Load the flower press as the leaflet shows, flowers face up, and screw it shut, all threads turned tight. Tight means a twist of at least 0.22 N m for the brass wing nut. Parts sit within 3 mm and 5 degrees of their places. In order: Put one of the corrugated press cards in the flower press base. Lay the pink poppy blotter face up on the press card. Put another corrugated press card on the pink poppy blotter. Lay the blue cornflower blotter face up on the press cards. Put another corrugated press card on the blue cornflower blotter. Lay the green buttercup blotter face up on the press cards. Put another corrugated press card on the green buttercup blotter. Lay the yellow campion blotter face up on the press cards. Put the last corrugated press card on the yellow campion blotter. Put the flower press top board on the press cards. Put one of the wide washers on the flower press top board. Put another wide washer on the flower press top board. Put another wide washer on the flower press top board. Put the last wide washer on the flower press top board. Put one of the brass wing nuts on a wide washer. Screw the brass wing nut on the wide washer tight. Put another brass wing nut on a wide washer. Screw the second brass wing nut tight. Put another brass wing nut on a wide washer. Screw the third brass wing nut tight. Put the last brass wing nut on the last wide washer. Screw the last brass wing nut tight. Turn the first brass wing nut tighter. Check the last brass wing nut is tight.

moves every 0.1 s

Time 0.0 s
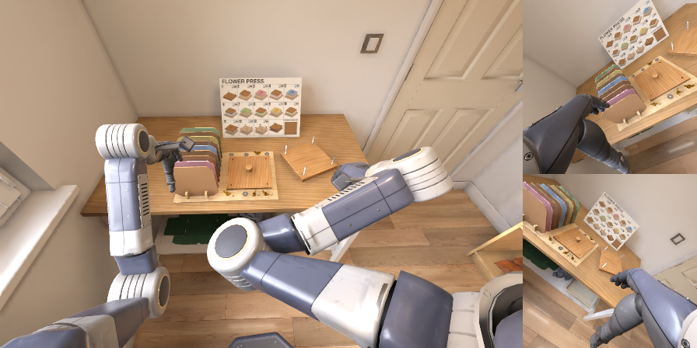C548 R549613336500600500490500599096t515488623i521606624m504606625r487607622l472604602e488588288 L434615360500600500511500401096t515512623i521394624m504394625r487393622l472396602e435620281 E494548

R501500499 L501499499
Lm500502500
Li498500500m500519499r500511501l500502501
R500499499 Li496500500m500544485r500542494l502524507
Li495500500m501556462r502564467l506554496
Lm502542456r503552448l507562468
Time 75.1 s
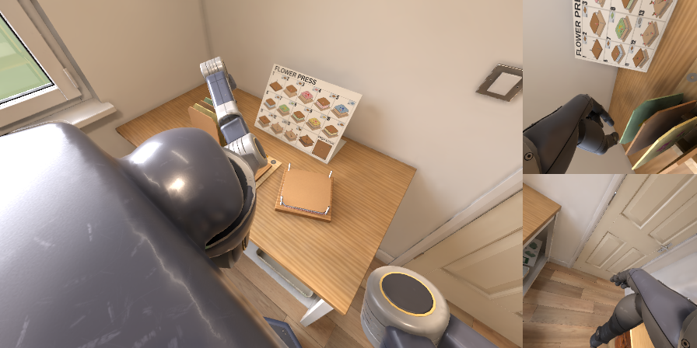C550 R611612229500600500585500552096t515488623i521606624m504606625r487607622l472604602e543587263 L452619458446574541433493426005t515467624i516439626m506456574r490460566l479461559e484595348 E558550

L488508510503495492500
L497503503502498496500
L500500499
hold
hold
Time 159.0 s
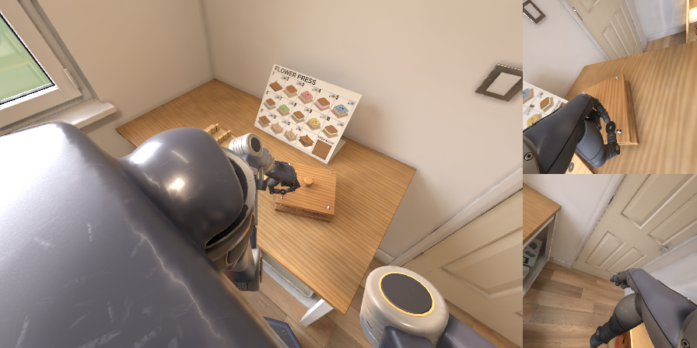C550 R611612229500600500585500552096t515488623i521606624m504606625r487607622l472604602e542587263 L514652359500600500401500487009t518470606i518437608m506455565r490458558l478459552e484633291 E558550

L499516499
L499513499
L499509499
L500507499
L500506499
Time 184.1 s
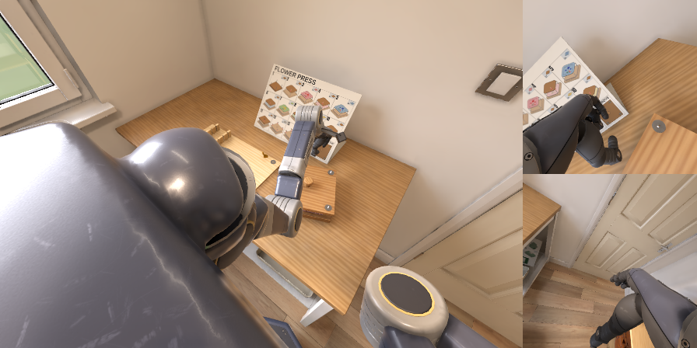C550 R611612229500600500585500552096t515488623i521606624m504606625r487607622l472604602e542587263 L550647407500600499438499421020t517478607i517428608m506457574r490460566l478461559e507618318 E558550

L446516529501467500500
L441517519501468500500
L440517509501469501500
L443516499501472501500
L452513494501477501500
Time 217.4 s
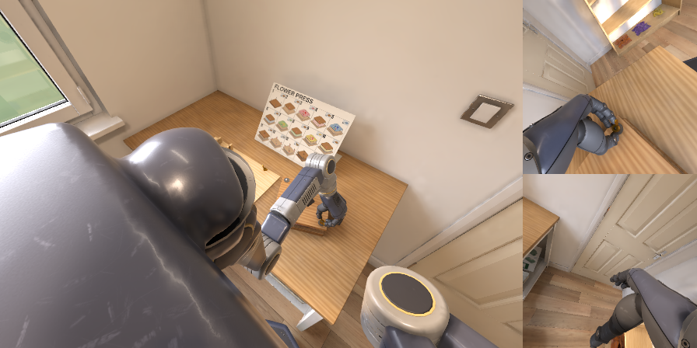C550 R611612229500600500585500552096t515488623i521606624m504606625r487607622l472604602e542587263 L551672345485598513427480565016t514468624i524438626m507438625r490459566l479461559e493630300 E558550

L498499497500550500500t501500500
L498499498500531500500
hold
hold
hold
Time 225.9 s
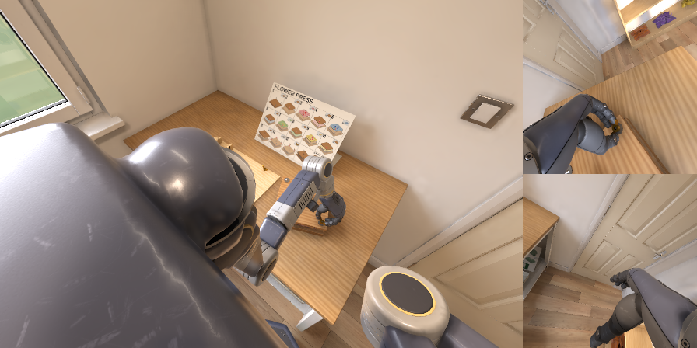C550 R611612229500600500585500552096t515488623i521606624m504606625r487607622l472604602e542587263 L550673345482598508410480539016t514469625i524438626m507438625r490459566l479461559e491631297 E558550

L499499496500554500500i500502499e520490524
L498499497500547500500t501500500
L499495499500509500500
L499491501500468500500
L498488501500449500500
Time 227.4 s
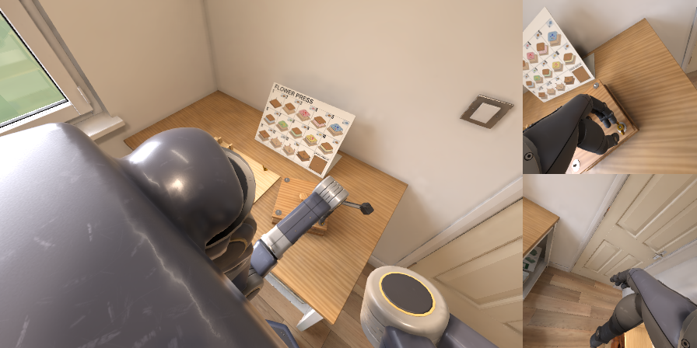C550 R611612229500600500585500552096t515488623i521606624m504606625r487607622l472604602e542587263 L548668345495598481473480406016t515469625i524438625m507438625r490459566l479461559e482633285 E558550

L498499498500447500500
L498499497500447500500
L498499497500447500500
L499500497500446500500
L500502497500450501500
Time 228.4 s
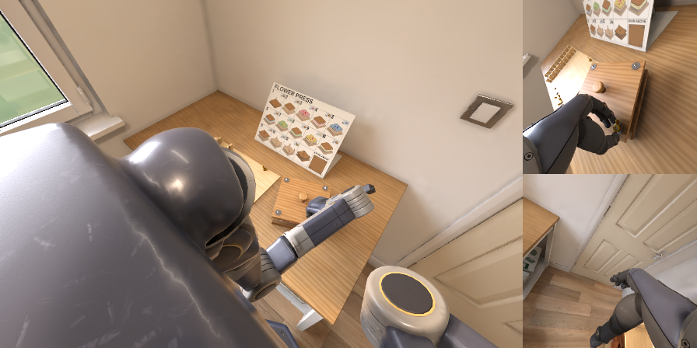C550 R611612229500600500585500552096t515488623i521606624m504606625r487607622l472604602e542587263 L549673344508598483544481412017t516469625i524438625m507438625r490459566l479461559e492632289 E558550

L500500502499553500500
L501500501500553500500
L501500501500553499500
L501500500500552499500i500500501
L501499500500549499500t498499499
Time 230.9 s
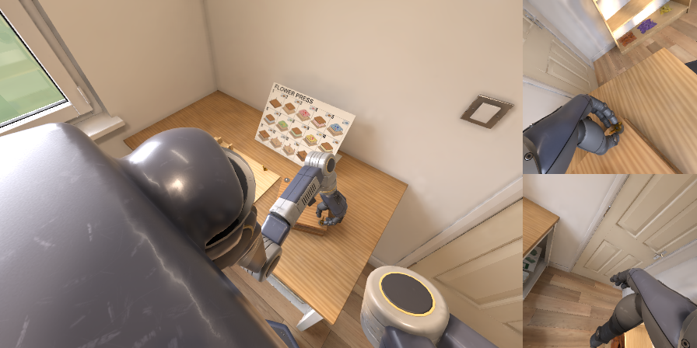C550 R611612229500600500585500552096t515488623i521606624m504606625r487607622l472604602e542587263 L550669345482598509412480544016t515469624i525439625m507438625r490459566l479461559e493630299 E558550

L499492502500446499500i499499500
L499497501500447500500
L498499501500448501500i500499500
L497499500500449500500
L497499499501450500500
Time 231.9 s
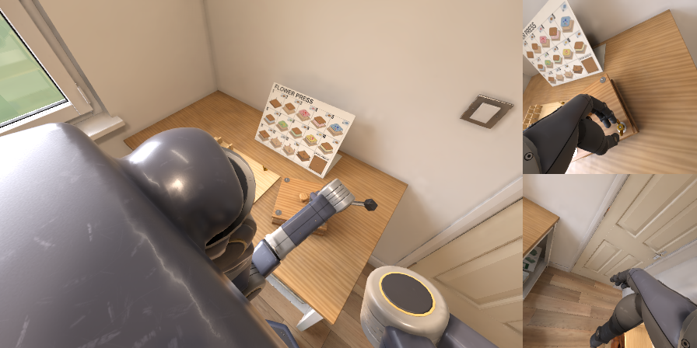C550 R611612229500600500585500552096t515488623i521606624m504606625r487607622l472604602e542587263 L548668345498598480492480402016t515469624i524438625m507438625r490459566l479461559e483633286 E558550

L498499497500446500500
L498499497500446500500
L499500497500447500500
L499502497500451500500e532493504
L499508497500469500500
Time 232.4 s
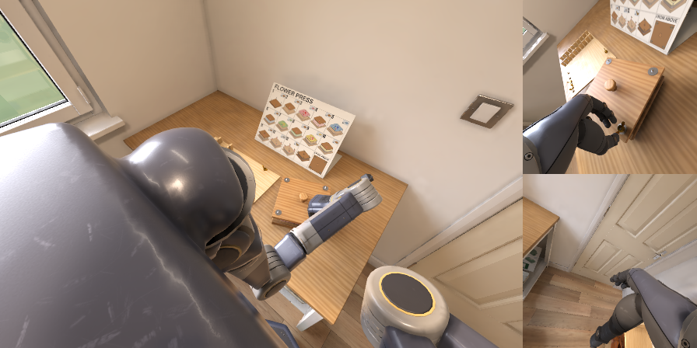C550 R611612229500600500585500552096t515488623i521606624m504606625r487607622l472604602e542587263 L548668344515598487575480437016t515469624i524438625m507438625r490459566l479461559e497630289 E558550

L500513498500493500500
L499511501500521500500
L499506502500543500500
L500502502500553500500
L500500501500554500500
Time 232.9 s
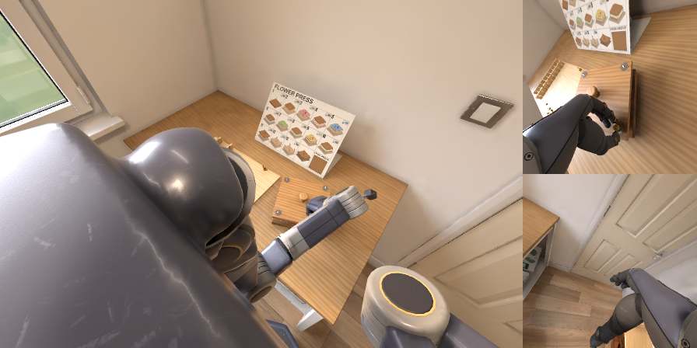C550 R611612229500600500585500552096t515488623i521606624m504606625r487607622l472604602e542587263 L548673344504598481525480405017t516470625i524438625m507438625r490459566l479461559e489632287 E558550

L500500501500553499500
L501500501500553499500t499499500
L502499501500551500500t498498500
L502499500500549500500
L502500499500548499500t498498499
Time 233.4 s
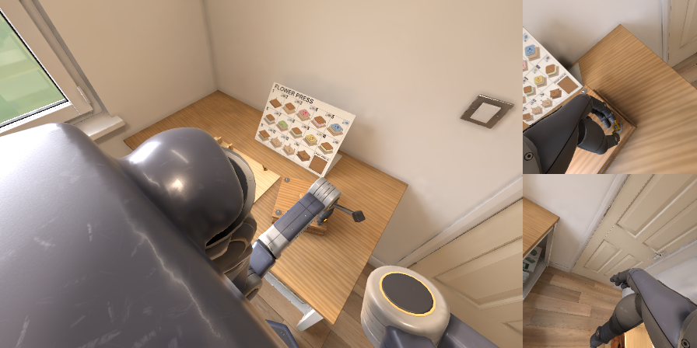C550 R611612229500600500585500552096t515488623i521606624m504606625r487607622l472604602e542587263 L549673345486598485436479426017t515469625i524437625m507438625r490459566l479461559e481633285 E558550

L502500499500548499500
L502499498500549499500i500502500
L501499498500551500500
L501500497500553500500
L501500496500554500500
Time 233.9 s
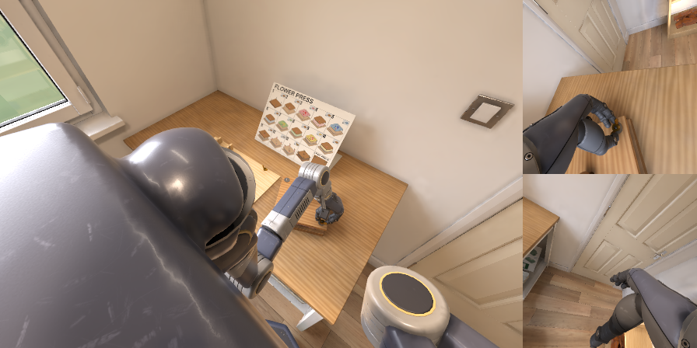C550 R611612229500600500585500552096t515488623i521606624m504606625r487607622l472604602e542587263 L550673345480598502403480510015t514468624i524437626m507438625r490459566l479461559e487632290 E558550

L500499496500554500500t501500500i500502499
L499499496500554500500t501501500
L499499496500554499500
L499499497500546499500
L498495499500508500500
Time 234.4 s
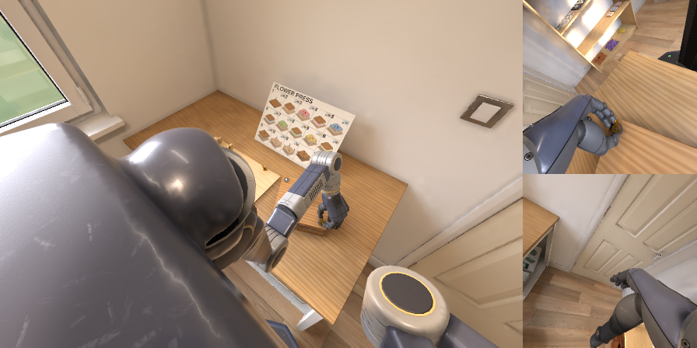C550 R611612229500600500585500552096t515488623i521606624m504606625r487607622l472604602e542587263 L550673345490598516447481582016t515469624i524438625m507438625r490459566l479461559e496628303 E558550

L498491501500468501500
L499488501500450500500
L499487502501446500500
L498492502501446500500i500499501
L499497501500447500500
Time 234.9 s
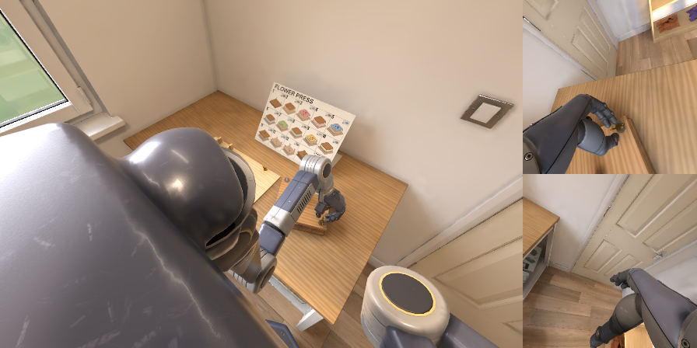C550 R611612229500600500585500552096t515488623i521606624m504606625r487607622l472604602e542587263 L550668346480598501402480505016t515469624i524438625m507438625r490459566l479461559e490632293 E558550

L498499501500448500500i500499500
L498499500501449500500
L497499499501450500500
L497499499500451499500
L498499499500451499500
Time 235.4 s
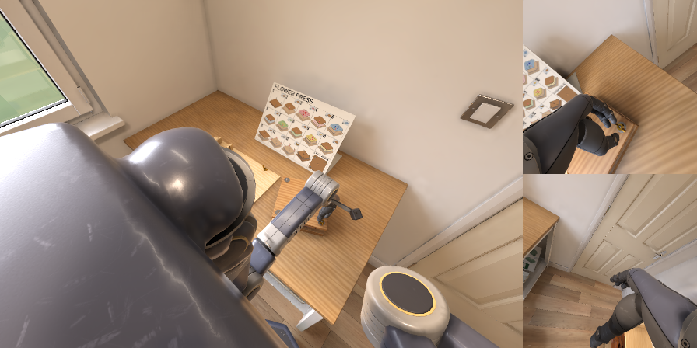C550 R611612229500600500585500552096t515488623i521606624m504606625r487607622l472604602e542587263 L549668345488598484440480423016t515469624i524438625m507438625r490459566l479461559e482633285 E558550

L498499498500451500500
L498499498500449500500
L498500498500448500500
L498499498500447500500
L498499497500446500500
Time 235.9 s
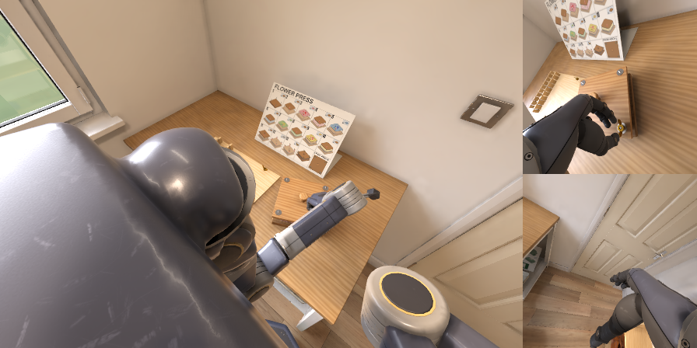C550 R611612229500600500585500552096t515488623i521606624m504606625r487607622l472604602e542587263 L548667344506598481531480407016t515469624i524438625m507438625r490459566l479461559e488633287 E558550

L498500497500446500500
L499503497500450500500
L500508497500470500500
L500512498500490500500
L498509499
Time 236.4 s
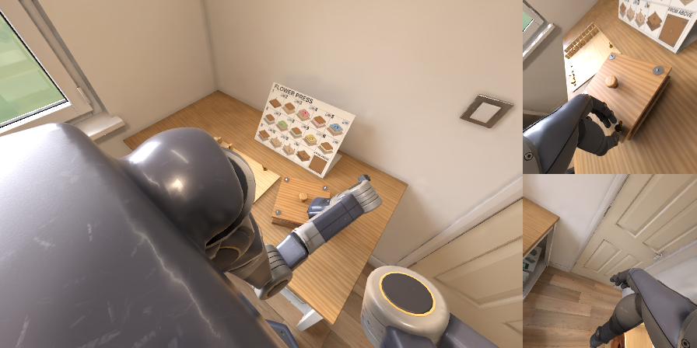C550 R611612229500600500585500552096t515488623i521606624m504606625r487607622l472604602e542587263 L548671344516598488577480440016t515469624i524438625m507438625r490459566l479461559e498630289 E558550

hold
hold
L500499500
L500500500500504500500
L500502501500523500500
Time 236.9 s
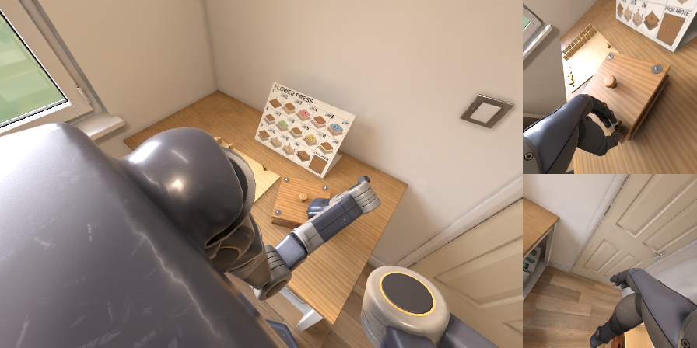C550 R611612229500600500585500552096t515488623i521606624m504606625r487607622l472604602e542587263 L548672344515598487573480434016t515469624i524438625m507438625r490459566l479461559e497630289 E558550

L500503502500543500500
L499501502500552500500
L499500501500553500500
L501500501500553500500
L501500501500553500500t498499500m500501500
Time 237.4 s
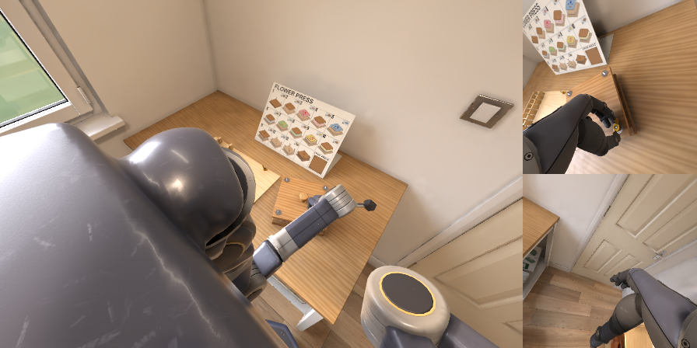C550 R611612229500600500585500552096t515488623i521606624m504606625r487607622l472604602e542587263 L549673345496598480486480403017t517470624i524437625m507438625r490459566l479461559e484633286 E558550

L501500500500551499500t499495499i500502500m500503499r500500499l500499499
L501500500500549499500t499492498i499504499m500505498r500500497l500500497
L502499500500548499500l501500497
L502499499500548500500t499495499r500500497l501500497
L502499499500549500500t499499500i500503499m500500501r500500497l501499498
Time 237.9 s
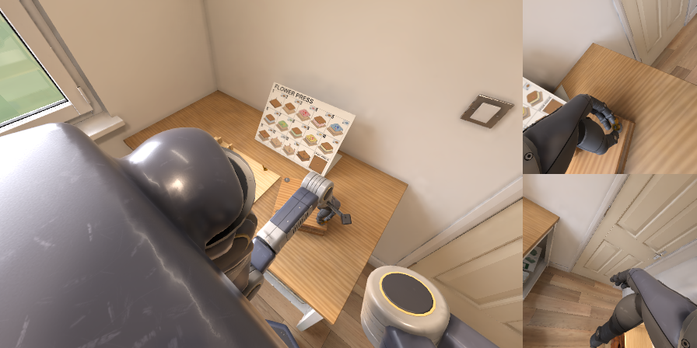C550 R611612229500600500585500552096t515488623i521606624m504606625r487607622l472604602e542587263 L549673346482598490414480454010t516465623i523438625m507443624r490459562l479461556e482633286 E558550

L502499498500551499500t499501501i500502500m500499501l500499498
L501499497500553499500m500498501r500499498
L501499497500554500500t500501500i500501500r500499500
L501500496500554500500t499501500r500500501l500500501
L500500496500554500500r500500502l500500502
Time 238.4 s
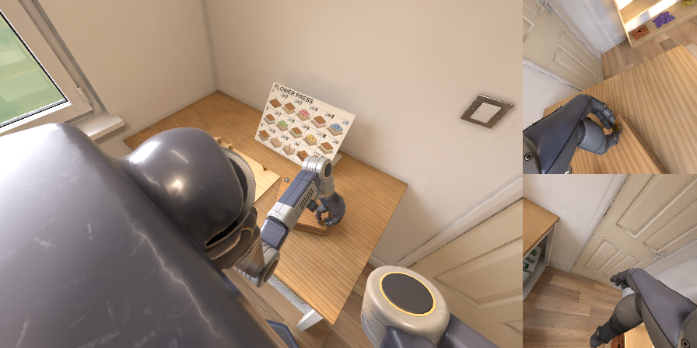C550 R611612229500600500585500552096t515488623i521606624m504606625r487607622l472604602e542587263 L550673345483598510415480549013t516468624i523438625m507441625r490459561l479460555e491631296 E558550

L499499496500554500500m500499500r500501502e520490523
L498498496500546500500t500501500r500500502l500500502
L498495498500508500500
L499491501500468500500r500500501l500501502
L499488501500450500500i501500500m500498500r499500502l500500502
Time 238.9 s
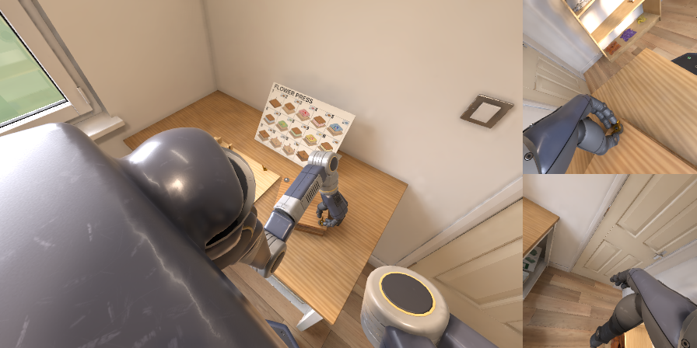C550 R611612229500600500585500552096t515488623i521606624m504606625r487607622l472604602e542587263 L550671345484598512423480561015t515469624i523438625m507440625r491459564l479461558e495629300 E558550

L498487502501446500500
L498492502501446500500i500499500r500500502l500500501
L499497501500447500500
L498499501500448500500
L498499501501449500500
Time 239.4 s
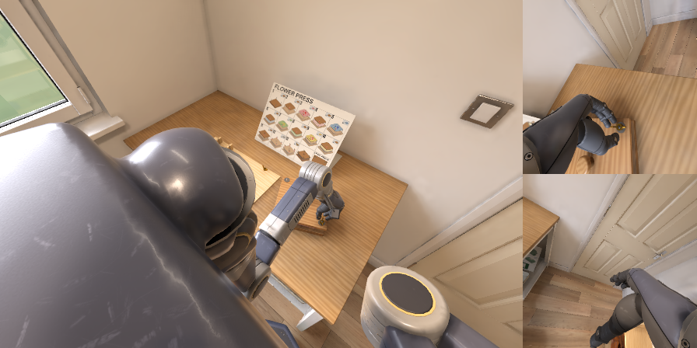C550 R611612229500600500585500552096t515488623i521606624m504606625r487607622l472604602e542587263 L549668346481598493408480467016t515469624i524437625m507438625r490459566l478461559e486633289 E558550

L497499500501450500500
L497499499500451499500
L498499498500451499500
L498499498500451500500
L498500498500450500500
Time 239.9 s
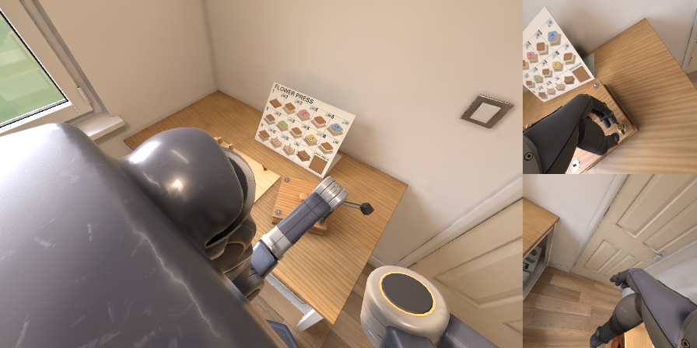C550 R611612229500600500585500552096t515488623i521606624m504606625r487607622l472604602e542587263 L549668345495598481472480406016t515469624i524437625m507438625r490459566l478461559e482633285 E558550

L498500498500448500500
L498499497500446500500
L498499497500446500500
L498500497500446500500
L499502497500450500500
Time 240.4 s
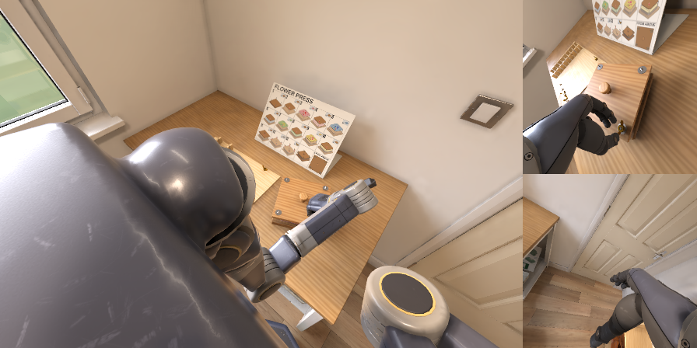C550 R611612229500600500585500552096t515488623i521606624m504606625r487607622l472604602e542587263 L548668344513598486565480427016t515469624i524437625m507438625r490459566l478461559e494631288 E558550

L500508497500470501500
L499513499500494500500
L499511501500521500500
L499506501499543500500
L500502501499552500500
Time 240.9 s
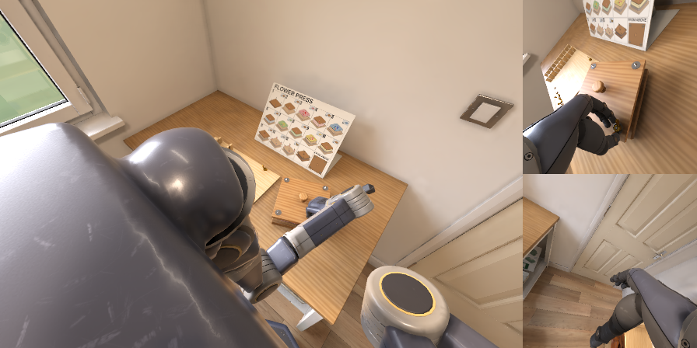C550 R611612229500600500585500552096t515488623i521606624m504606625r487607622l472604602e542587263 L548673344509598482544480413017t517469624i524437625m507438625r490459566l478461559e492632288 E558550

L500500502500554500500t499500500
L500500502500554499500t498499500
L501500501500553499500i500501500
L501500500500551499500t497498500
L501499500500550499500
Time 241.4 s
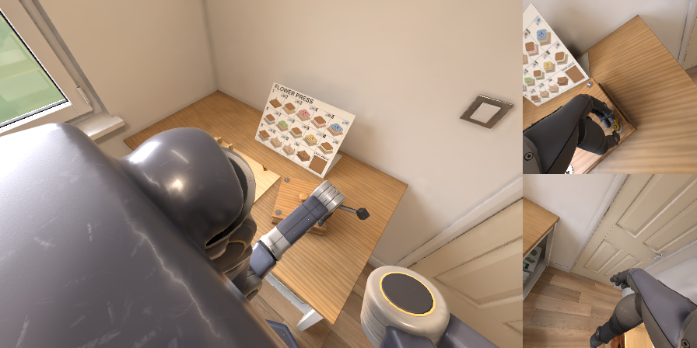C550 R611612229500600500585500552096t515488623i521606624m504606625r487607622l472604602e542587263 L549673345489598482451479416017t516469625i524436626m507438625r490459566l478461559e481633285 E558550

L502499500501549499500i500502500
L502499499501548499500
L502499498500549500500t498499499
L502500498500550500500i500503499
L501500498500552500500
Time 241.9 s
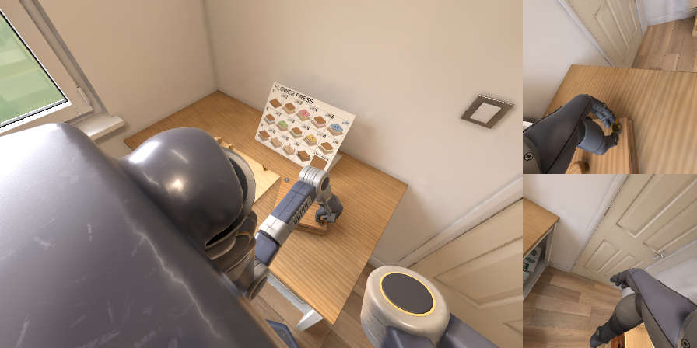C550 R611612229500600500585500552096t515488623i521606624m504606625r487607622l472604602e542587263 L550673346480598498403480490016t514468624i524437626m507438625r490459566l478461559e485633288 E558550

L501499497500554500500
L500499496500554500500t500499500
L499499496500554500500t501500500
L499499496500554500500
L499499496500547500500e518490520
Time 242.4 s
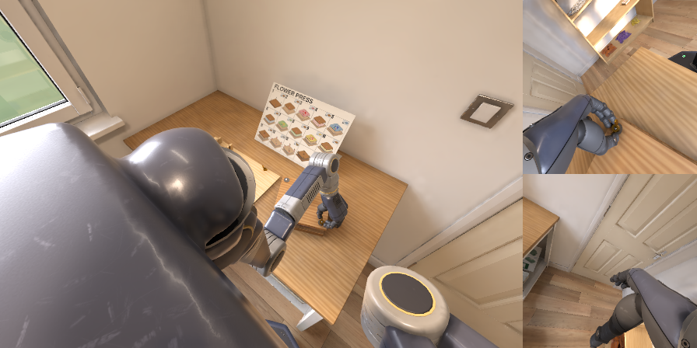C550 R611612229500600500585500552096t515488623i521606624m504606625r487607622l472604602e542587263 L550673345488598516440480578016t514469624i524438625m507438625r490459566l478461559e495629301 E558550

L498499498500514500500t501500500
L499498500500482500500
L498494500500480500500
L499489500
L500485500
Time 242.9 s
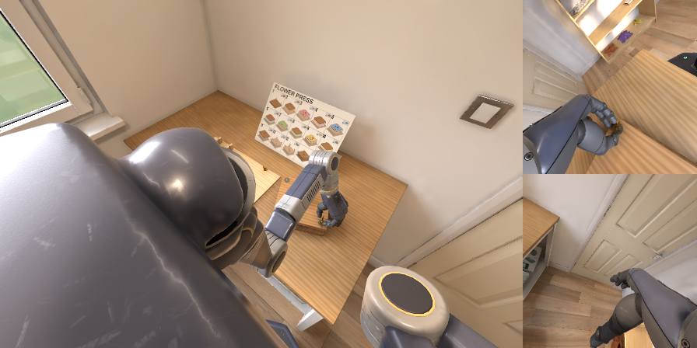C550 R611612229500600500585500552096t515488623i521606624m504606625r487607622l472604602e542587263 L550670345486598514432480571016t515469624i524438625m507438625r490459566l478461559e496629301 E558550

L500482500
L500483499i500499500
L500487499
L500492499
hold
